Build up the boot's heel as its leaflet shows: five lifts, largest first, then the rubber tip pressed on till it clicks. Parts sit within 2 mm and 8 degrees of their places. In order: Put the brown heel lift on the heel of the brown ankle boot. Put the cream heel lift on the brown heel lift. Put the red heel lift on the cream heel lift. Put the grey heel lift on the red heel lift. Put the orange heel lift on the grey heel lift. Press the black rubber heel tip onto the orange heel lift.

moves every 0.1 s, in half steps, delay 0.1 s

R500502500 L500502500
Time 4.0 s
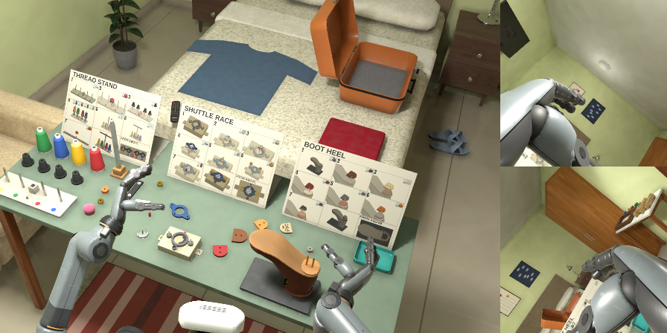C544 R580764457482495598598503518096t517487622i529606624m506607625r482607621e599754329 L452764503593489536537541417096t517513622i529394624m506393625r482393621e388841407

Lm500502500
Lm500519499r501511502
L498504500m500544486r504542495
Li500501500m500555464r505563468
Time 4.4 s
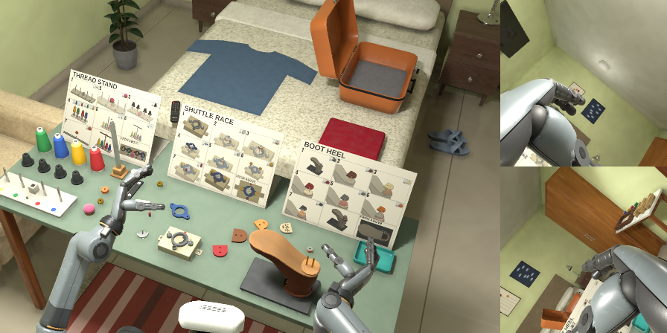C544 R580764457482495598598503518096t517487622i529606624m506607625r482607621e599754329 L452764503593489536537541417096t517513622i529394624m506406624r483400622e388841407

Lm500541457r504551450
Lm500518469r501524457
hold
Lm500501494r500501493
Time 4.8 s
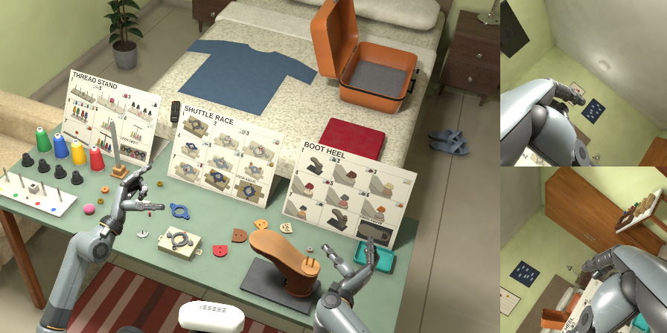C544 R580764457482495598598503518096t517487622i529606624m506607625r482607621e599754329 L452764503593489536537541417071t517513622i529395624m506456580r487461574e388841407

Lm500500496r500499495
R500500500 L500500500m500500497r500499496
R500494500e500490498 L500494500e494482503
R500484500e498478500 L500484500e496474503
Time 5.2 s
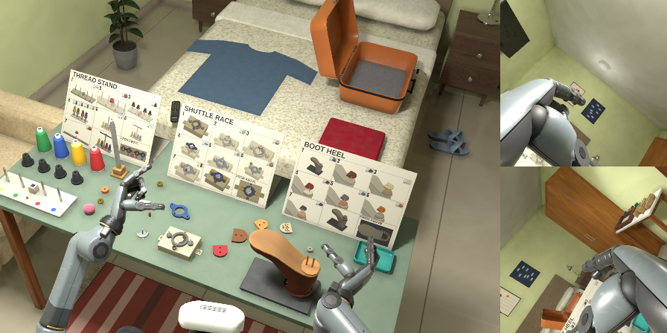C544 R580763457482495598598503518096t517487622i529606624m506607625r482607621e599753329 L452763503593489536537541417071t517513622i529395624m506456575r487460567e388840407

R500476500e498468500 L498476498e496466503
R500468500e500464500 L498468498e494456503
R500460500e500460498 L500458500e493448505
R500452500e500460498 L500452500e489440508
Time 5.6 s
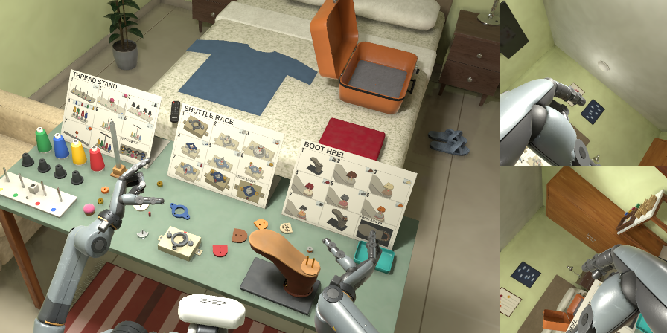C544 R580756457482495598598503518096t517487622i529606624m506607625r482607621e599748329 L452757503593489536537541417071t517513622i529395624m506456575r487460567e388835407

R500454500e500460498 L500454500e489442506
R500456500e500460498 L500458500e493446505
R500460500e500460500 L498460500e494450503
R500460502e500458500 L498460500e494450503
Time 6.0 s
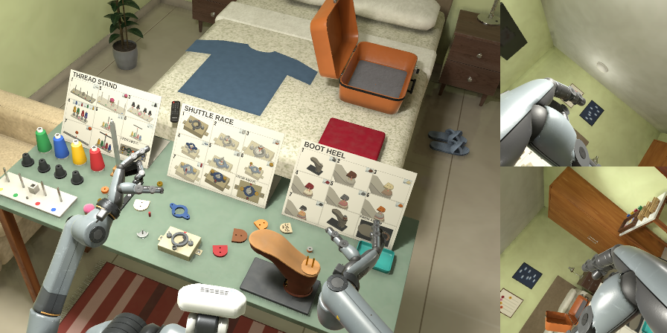C544 R580746457482495598598503518096t517487622i529606624m506607625r482607621e599739328 L452746503593489536537541417071t517513622i529395624m506456575r487460567e387825407

R500460502e500458500 L500460500e494450503
R500462500e500458500 L500464500e496452503
R500462500e500458498 L500462500e496452503
R500460500e500458498 L500460500e494450503
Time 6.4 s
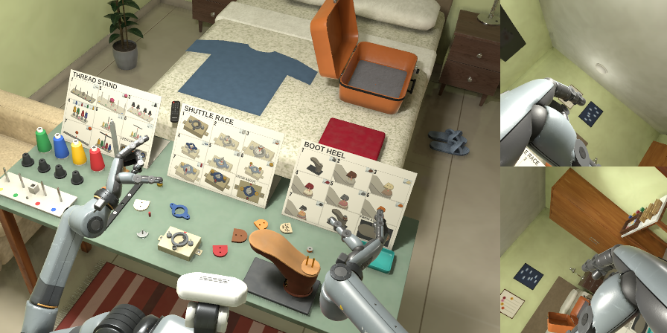C544 R580737457482495598598503518096t517487622i529606624m506607625r482607621e600730329 L452737503593489536537541417071t517513622i529395624m506456575r487460567e387816407

R500462500e500458498 L500460500e494450503
R500462500e500458498 L498462500e494450503
R500462500e500458500 L498462500e496452503
R498460500e500456500 L498462498e496450503
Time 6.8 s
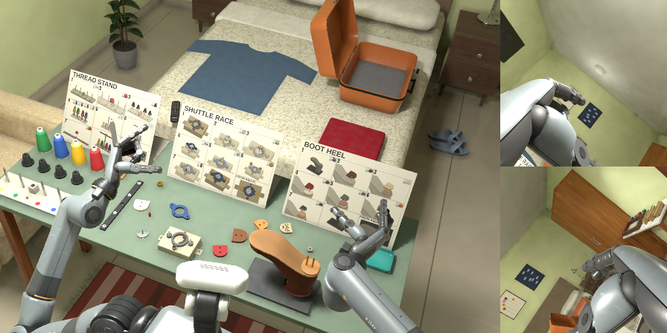C544 R580728457482495598598503518096t517487622i529606624m506607625r482607621e600721329 L452728503593489536537541417071t517513622i529395624m506456575r487460567e387806407

R498460500e500458498 L500460498e494450503
R500464500e500460498 L500462500e494452503
R500464500e500460498 L500464500e496452503
R500462500e500458498 L500464500e496452503
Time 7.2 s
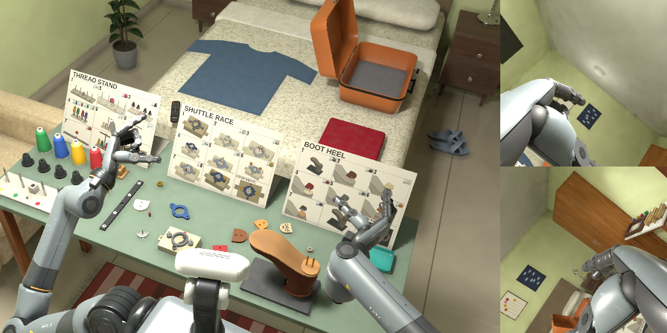C544 R580719457482495598598503518096t517487622i529606624m506607625r482607621e600712329 L452719503593489536537541417071t517513622i529395624m506456575r487460567e387797407

R500460500e500458498 L500460500e494450503
R500460500e500458500 L498460500e495450505
R500460500e500458500 L498460500e494450503
R500460502e500458498 L500460500e494448503
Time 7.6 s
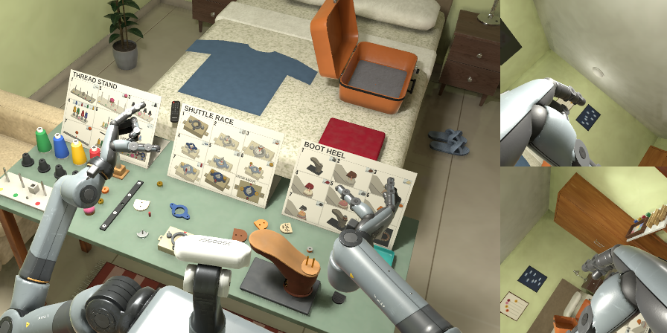C544 R580708457482495598598503518096t517487622i529606624m506607625r482607621e600700329 L452709503593489536537541417071t517513622i529395624m506456575r487460567e387786407

R500462502e500458498 L500462500e494450503
R500466500e500458500 L500466500e498456502
R500472500e498456500 L498474500e504462499
R500482500e498466500 L500482500e502470500
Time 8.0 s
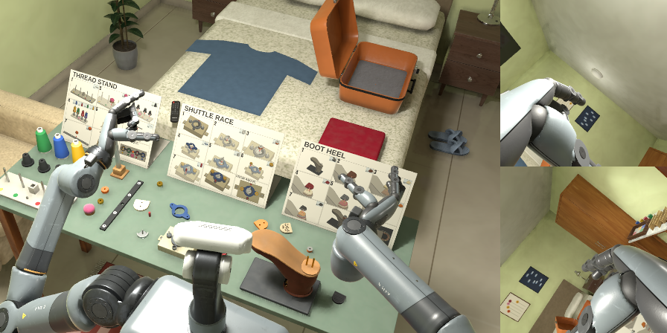C544 R580701457482495598598503518096t517487622i529606624m506607625r482607621e600693329 L452702503593489536537541417071t517513622i529395624m506456575r487460567e387780407

R500492500e500484500 L500490500e498480502
L498498500e494488503
hold
hold
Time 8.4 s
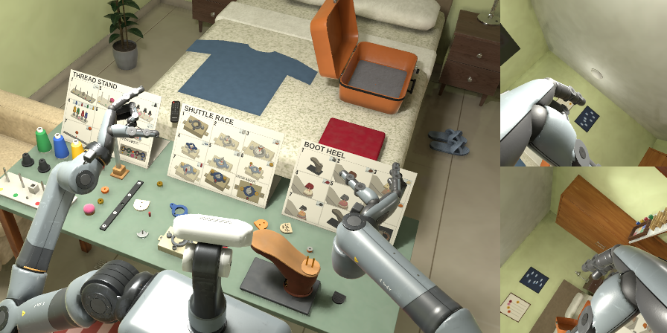C544 R580699457482495598598503518096t517487622i529606624m506607625r482607621e600689329 L452700503593489536537541417071t517513622i529395624m506456575r487460567e388777407

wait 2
B500500502
B500500511
B500500524
R498502502 B500500539
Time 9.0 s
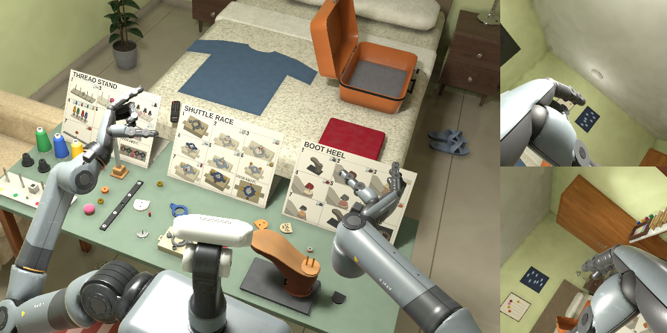C544 R578699458480495598598503520096t517487622i529606623m506607625r482607621e600689332 L450699502592489538539541418071t517513622i529395624m506456575r487460567e387777404

L494502501 B500500550
R494500503 B500500559
L494504498 B500500566
R498502500 B500500572
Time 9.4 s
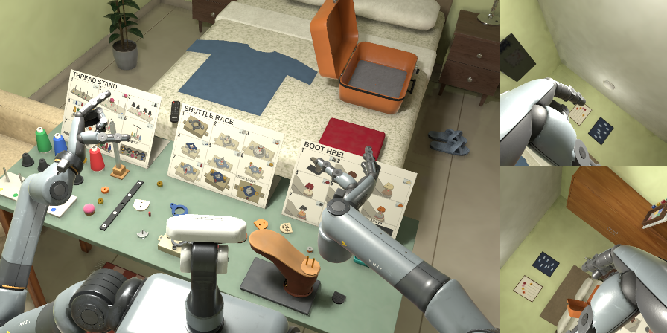C544 R562699471465495594594503535096t517487622i529606623m506607625r482607621e603688352 L428699494585489552551541424071t517513622i529395624m506456575r487460567e381777386

B500500576
B500500577
B500500575
B500500572
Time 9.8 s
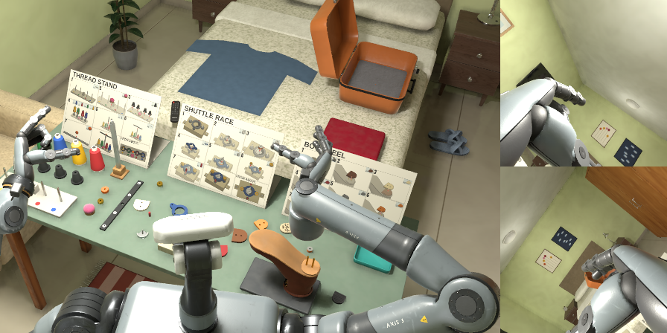C544 R535699485445495584584503555096t517487622i529606623m506607625r482607621e602688377 L399700477571489569567541438071t517513622i529395624m506456575r487460567e378777361

B500500566
B500500557
B500500546
B500500535
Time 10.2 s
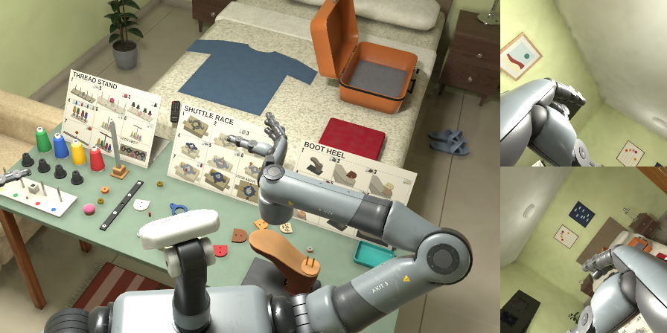C544 R513699491432495573573503568096t517487622i529606623m506607625r482607621e598688393 L380700459558489580576541450071t517513622i529395624m506456575r487460567e379777345

L504502502 B500500523
R504504502 B500500510
R504504500 L503502504 B505500501
B514500498
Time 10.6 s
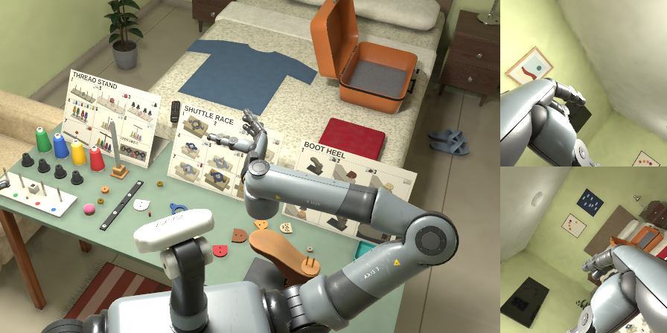C544 R503699492427495568568503574096t517487622i529606623m506607625r482607621e595688402 L373700451552489585580541456071t517513622i529395624m506456575r487460567e381777336

B526500497
R497506514 B536500497
B546500497
B554500496
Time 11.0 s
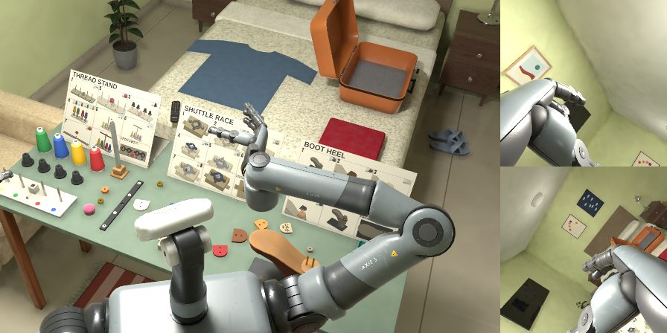C544 R503698500427495568568503573096t517487622i529606623m506607625r482607621e594689411 L373699460552489584580541456071t517513622i529395624m506456575r487460567e379777347

B560500496
B564500495
B566500495
B567499495
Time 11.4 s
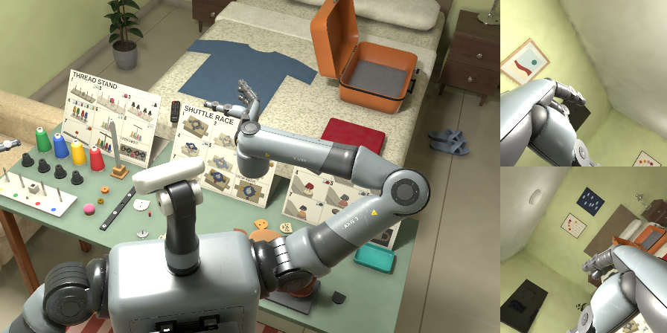C544 R499699526428495569569503573096t517487622i529606623m506607625r482607621e590689435 L369699488553489584579541455071t517513622i529395624m506456575r487460567e374777373

B565499496
B562500497
B556500499
B549500498
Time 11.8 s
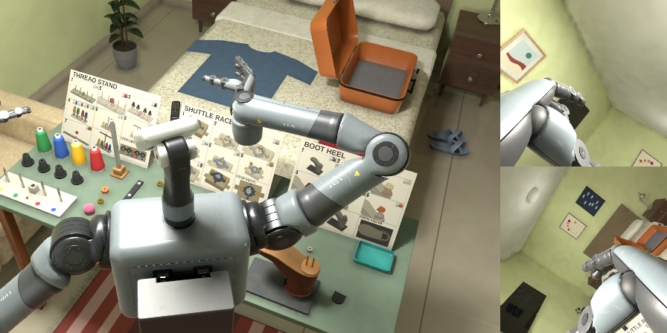C544 R496699555429495570570503572096t517487622i529606623m506607625r482607621e586689461 L366700518555489583579541454071t517513622i529395624m506456575r487460567e369777402

B540500497
L501500489 B530500498
B520500499
B509500499
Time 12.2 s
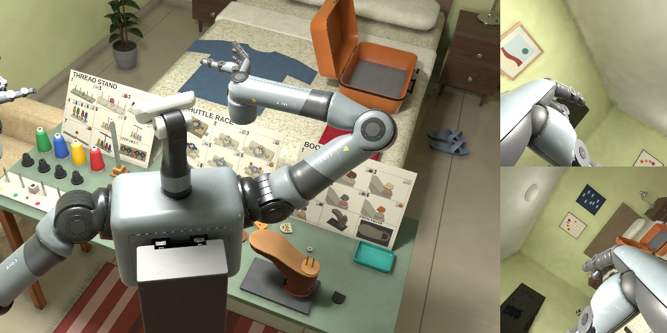C544 R494699573429495570570503571096t517487622i529606623m506607625r482607621e584689478 L363700537555489583578541453071t517513622i529395624m506456575r487460567e366777421

B502500496
B499500488
B499500478
R502504501 B499500467
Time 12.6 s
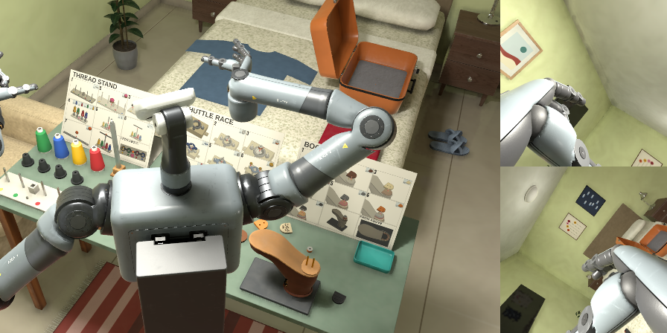C544 R496699574430495571571503570096t517487622i529606623m506607625r482607621e584689479 L364699539556489582578541452071t517513622i529395624m506456575r487460567e366777424

L503504508 B500500459
R504504506 B500500451
B500500444
R501502496 B500500437
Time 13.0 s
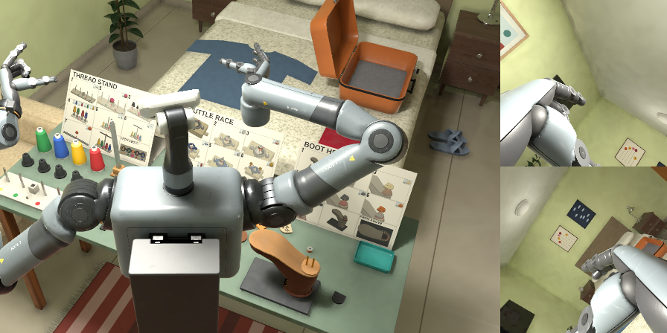C544 R514699570441495580580503560096t517487622i529606623m506607625r482607621e589689461 L379700554567489573570541442071t517513622i529395624m506456575r487460567e364776442

L501502496 B500500431
R500502498 B500500426
B500500422
B500500420
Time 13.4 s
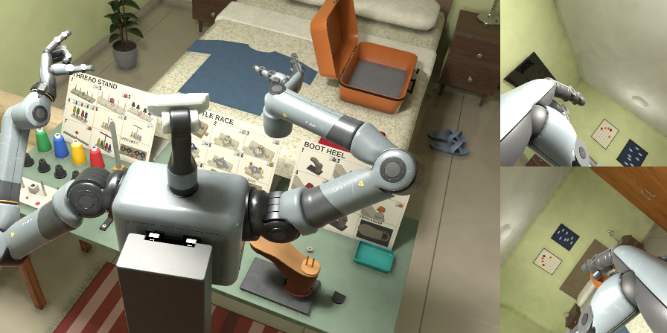C544 R540699558459495591591503542096t517487622i529606623m506607625r482607621e591690436 L405700572581489558557541429071t517513622i529395624m506456575r487460567e367776466

L500502500 B500500418
R502502498 B500500417
B500500417
B500500420
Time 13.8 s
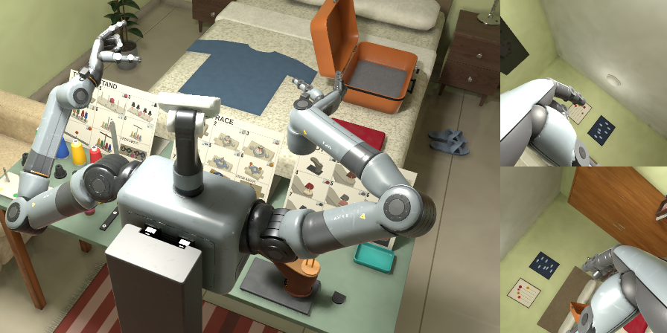C544 R563699542479495598598503521096t517487622i529606623m506607625r482607621e588690415 L434700584591489539540541418071t517513622i529395624m506456575r487460567e373776486

B500500423
B500500427
B500500431
R498502501 B500500438
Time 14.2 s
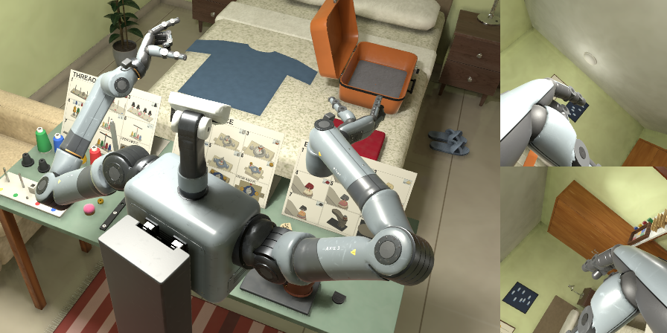C544 R584699519502495600600503498096t517487622i529606623m506607625r482607621e578690390 L468699590598489517520541411071t517513622i529395624m506456575r487460567e386776509

B500500445
B500500453
R499502503 B500500461
L497504502 B500500470
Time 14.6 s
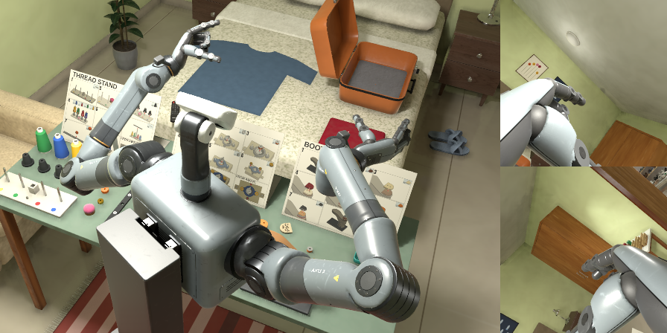C544 R595699499519495598598503481096t517487622i529606623m506607625r482607621e568690373 L493699589599489500505541409071t517513622i529395624m506456575r487460567e398776523

R498504504 B500500479
L497502502 B500500489
R497502502 L496502501
hold
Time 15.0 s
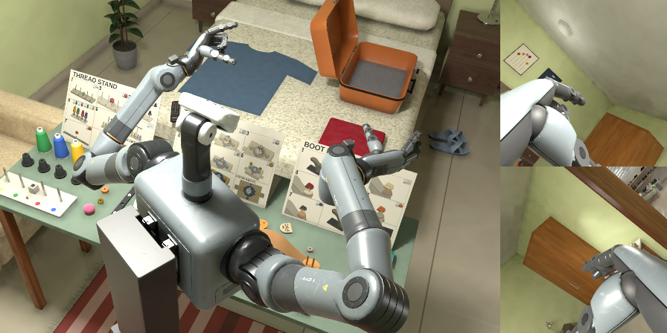C544 R599699491526495597597503474096t517487622i529606623m506607625r482607621e562689367 L503699587599489493498541409071t517513622i529395624m506456575r487460567e404776528

hold
hold
hold
hold
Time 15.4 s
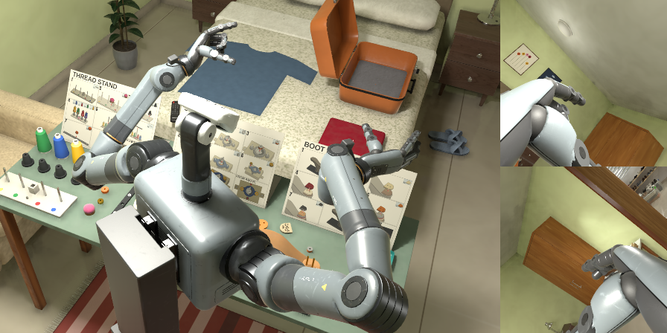C544 R599699492526495597597503474096t517487622i529606623m506607625r482607621e562689367 L502699587599489493499541409071t517513622i529395624m506456575r487460567e404777528

L499502498499502498500
L498498497495504496500
L498492494491508489500
L498486489484514484500
L497482488478518478500e503496508
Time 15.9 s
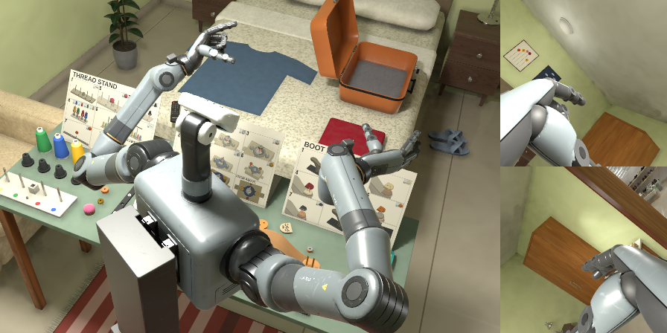C544 R598699492526495597597503475096t517487622i529606623m506607625r482607621e562689368 L502698586598483490496536407071t517513622i529395624m506456575r487460567e405778528

L496476486472524473500e501496509
L492472484466528467500
L487468484461534463500
L484464487456540460500e516506513
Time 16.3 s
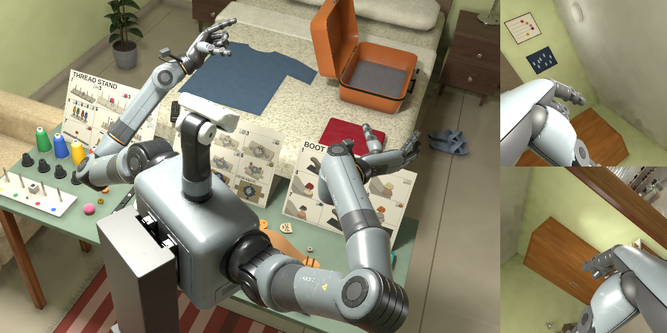C544 R599699492526495597597503474096t517487622i529606623m506607625r482607621e562689368 L501692583591463480486520403071t517513622i529395624m506456575r487460567e406779529

L483464492450546457500e513504513
L479466497446550455500e519506514
L474468505439556452500e522510514
L474472512435562450500e524510515
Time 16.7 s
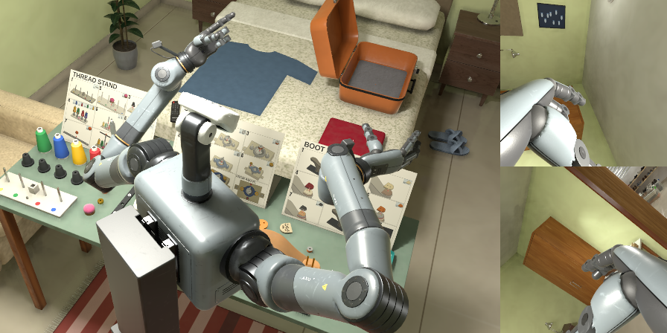C544 R599699492526495597597503474096t517487622i529606623m506607625r482607621e562689368 L496682581565429473456494411071t517513622i529395624m506456575r487460567e411782530

L478478522431566450500
L484488530428572450500
L492496534425578449500
L504504538423584450500
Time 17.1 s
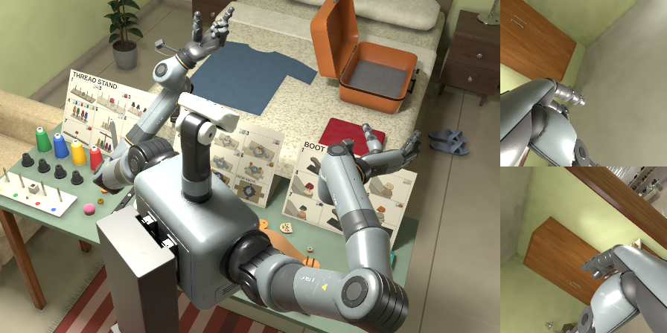C544 R598699491526495597597503474096t517487622i529606623m506607625r482607621e562689368 L489676587518402501410483460071t517513622i529395624m506456575r487460567e420787533

L517514539420590452500e531506518
L532522537420594455500e530506516
L549528530421598457500e538508518
L564530520420602460500
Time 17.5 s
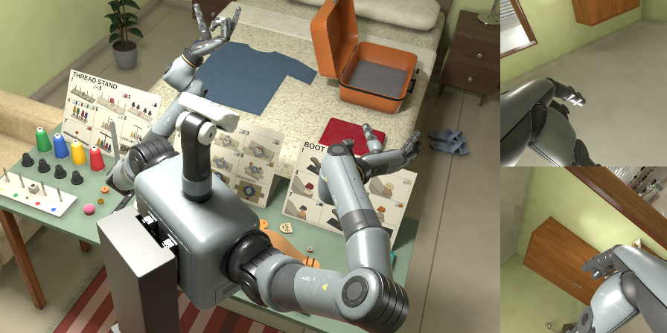C544 R599699492526495597597503474096t517487622i529606623m506607625r482607621e562689368 L492679596503411546403509523071t517513622i529395624m506456575r487460567e426789535

L581532506421606464500
L592530489422608466500
L599528472424610469500
L603536463423608479500
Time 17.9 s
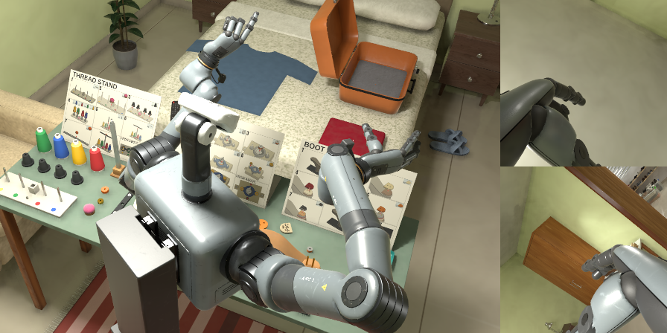C544 R599699492526495597597503474096t517487622i529606623m506607625r482607621e562689368 L513687598541450577460566564071t517513622i529395624m506456575r487460567e438792538

L606572472418596504500e517496511
L602620487417578534500e496496505
L585652484423566551500e481494501
L559664477424556556500e476494497
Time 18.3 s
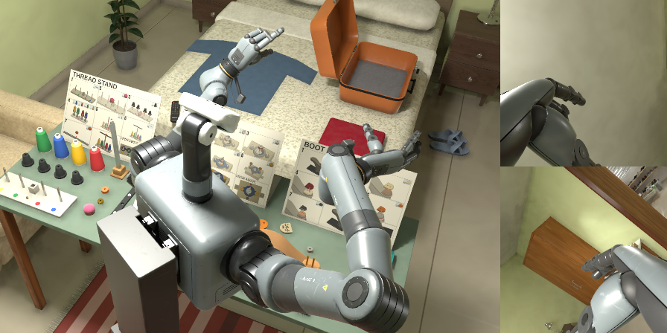C544 R599699491526495597597503474096t517487622i529606623m506607625r482607621e562689367 L535703593583491555488593534071t517513622i529395624m506456575r487460567e439792538

L531666474424548556500e473496492
L504668481418538554500e472498487
L480662484416526554500e470500484
L466652484416516551500e471500481
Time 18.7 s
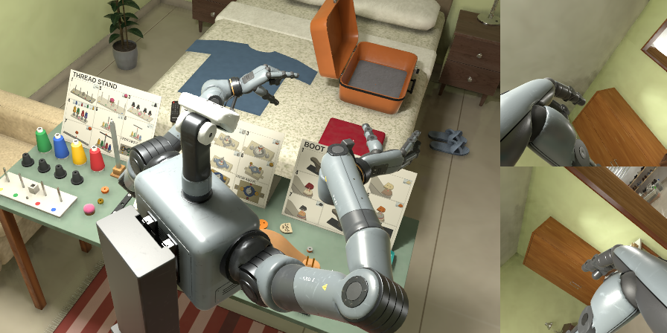C544 R599699492526495597597503474096t517487622i529606623m506607625r482607621e562689367 L544740586589546510456589489071t517513622i529395624m506456575r487460567e433792535

L456636481421510548500e472498483
L451620477426508544500e474496483
L449602474433504540500e478496486
L452588474441502537500e481498489
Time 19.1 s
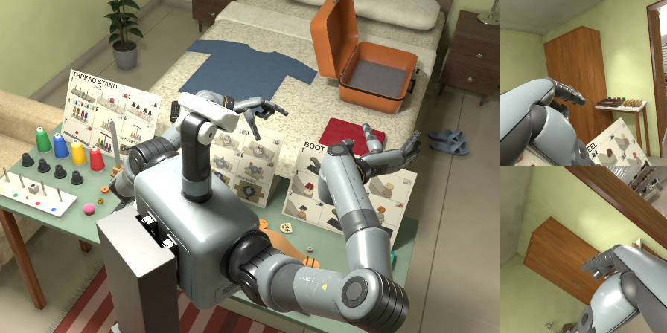C544 R599699492526495597597503475096t517487622i529606623m506607625r482607621e562689368 L534770580567566466428549451071t517513622i529395624m506456575r487460567e427793530

L455572475450500533500e483498492
L458560477458498531500e484496494
L465546480466498525500e487496494
L470536484473500521500e491496497
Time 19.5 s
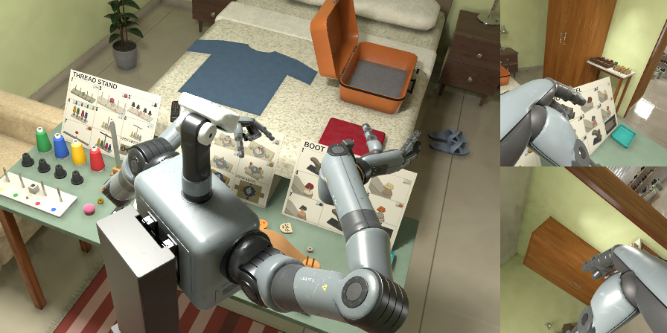C544 R599699492526495597597503474096t517487622i529606623m506607625r482607621e562689367 L524786574551562441421508440071t517513622i529395624m506456575r487460567e423793526

L479526490480500513500e494496499
L488516493488500508500e497496502
L495508496
hold
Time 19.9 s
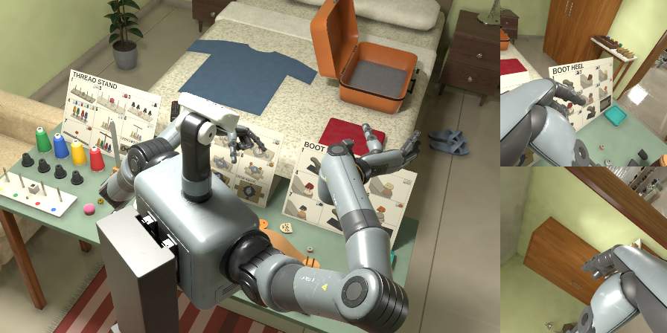C544 R599699492526495597597503474096t517487622i529606623m506607625r482607621e562689368 L519792571545557431421489439071t517513622i529395624m506456575r487460567e421793525

L500502500
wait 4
L502504499
hold
hold
L497522502500504500500t500499500i500503501
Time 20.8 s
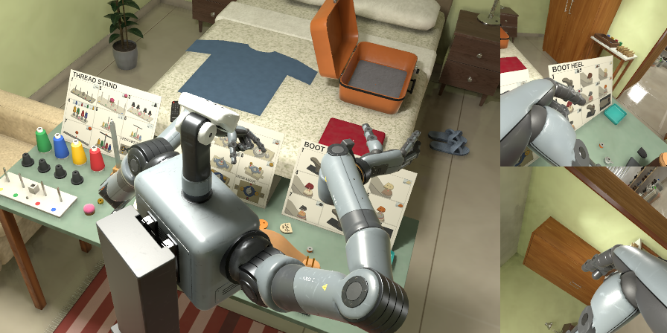C544 R599699492526495597597503474096t517487622i529606623m506607625r482607621e562689368 L519792571545557431421489440071t517513622i529395624m506456575r487460567e421793525

L491546504499510503500t500494502i499512502
L489570505499518503500t500488502i498516501
L487586506500522500500t500486501i499513500
L489594505500528500500t500489500i499510500
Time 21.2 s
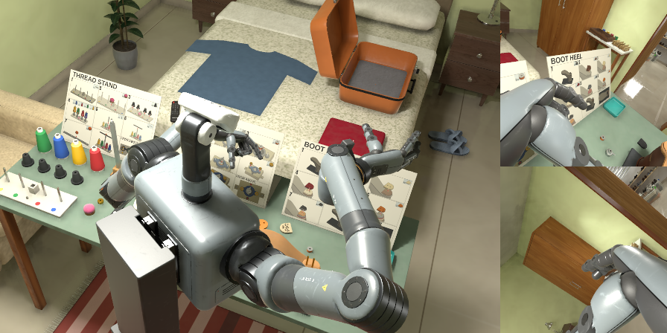C544 R599699491526495597597503474096t517487622i529606623m506607625r482607621e562689367 L517803571537557427416488448055t517504624i528409625m506456575r487460567e423793526

L491598504498530501500t500491499i499511500
L493600504498532501500t500489500i499512500
L495600503501534502500t500487500i500504500
L498598501501534502500t500494500i500501500
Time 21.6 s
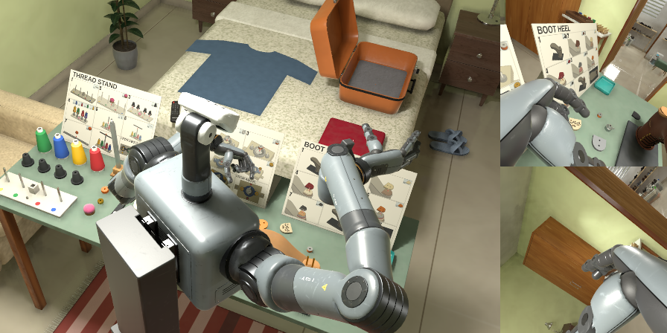C544 R598699492526495597597503474096t517487622i529606623m506607625r482607621e562689368 L514821572522556420407488465038t517493623i526421625m506456575r487460567e428793531

L499600498504532502500t500495500i499508499m500500499r500500499
L501600494507532503500t500502500i500503500r500500499
L503598493508532502500t500498500r500499500
L506596491512530499500t500494499i500505499
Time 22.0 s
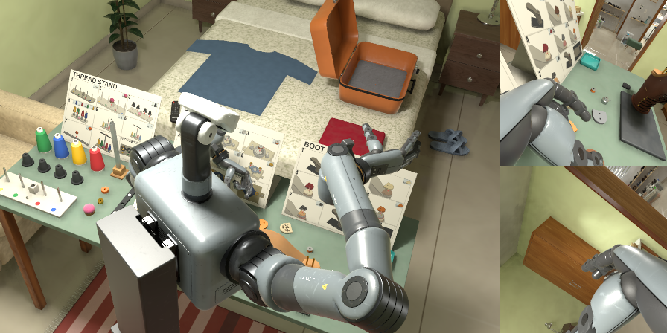C544 R599699492526495597597503474096t517487622i529606623m506607625r482607621e562689368 L514843572501558418401487489027t517485624i526427625m506456575r487460566e441792539

L508590490514528500500t501484498i499515497m500500497r500500497
L509574492514522500500t500499500i500499500m500500501r500501500
L507554493512516499500i501493501
L502530496507508500500r500500502
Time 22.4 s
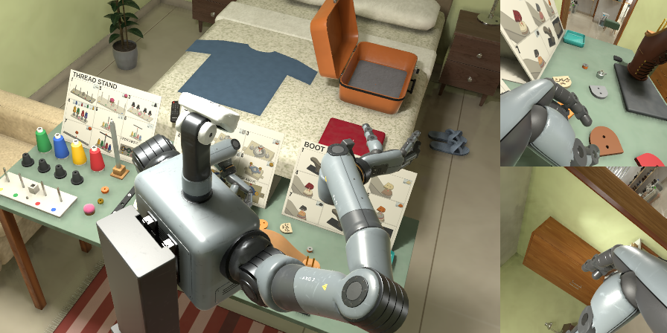C544 R599699492526495597597503474096t517487622i529606623m506607625r482607621e562689367 L515861570486564425401488508014t518476623i525435623m506456573r487460565e456791543

L502512499
L501504502503500501500
hold
hold
